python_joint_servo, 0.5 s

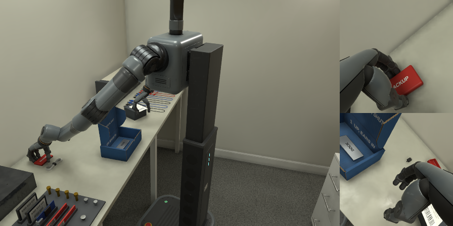R joints 25 72 -82 133 12 -49 64, 340 -142 134, -20 -6 -98, 86 47 -21, 57, tips 17 10 124, 27 83 125, 6 83 125, -16 83 121. L joints 26 43 -54 54 27 -23 53, 618 412 16, 0 0 -100, -98 -19 0, 50, tips 17 -11 123, 26 -77 125, 6 -78 124, -15 -76 121. Torso joints 821. Base. Camera -502 1095 865, 41 -79 -45, -88 -47 2
right.servo_j([0.442, 1.256, -1.434, 2.316, 0.203, -0.859, 1.125])
right.gripper.move(0.057)
right.move_thumb(0.017, 0.010, 0.124)
right.move_index(0.027, 0.083, 0.125)
right.move_middle(0.006, 0.083, 0.125)
right.move_ring(-0.016, 0.083, 0.121)
left.servo_j([0.456, 0.756, -0.941, 0.945, 0.465, -0.394, 0.929])
left.gripper.move(0.050)
left.move_thumb(0.017, -0.011, 0.123)
left.move_index(0.026, -0.077, 0.125)
left.move_middle(0.006, -0.078, 0.124)
left.move_ring(-0.015, -0.076, 0.121)
torso.move(0.821)
base.move(0.000, 0.000, 0.000)

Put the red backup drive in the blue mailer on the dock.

right.servo_j([0.441, 1.258, -1.434, 2.319, 0.202, -0.860, 1.126])
right.move_thumb(0.017, 0.009, 0.124)
left.servo_j([0.433, 0.907, -0.937, 1.188, 0.480, -0.505, 0.986])
left.gripper.move(0.033)
left.move_thumb(0.018, -0.028, 0.122)
left.move_index(0.025, -0.069, 0.124)
left.move_middle(0.006, -0.074, 0.124)
left.move_ring(-0.015, -0.075, 0.121)
